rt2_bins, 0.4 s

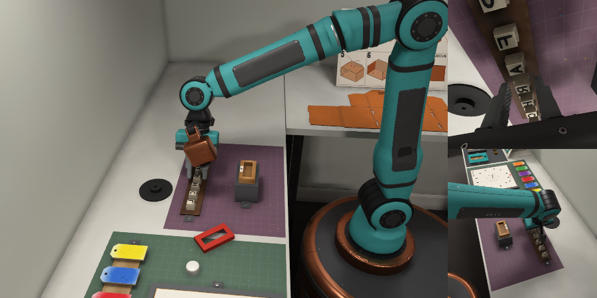R 596 257 35, -6 30 -95, -98 -19 0, 32. Camera 258 1049 735, 25 -77 -58, -95 -30 -1

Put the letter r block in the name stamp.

0 128 128 128 128 128 130 225
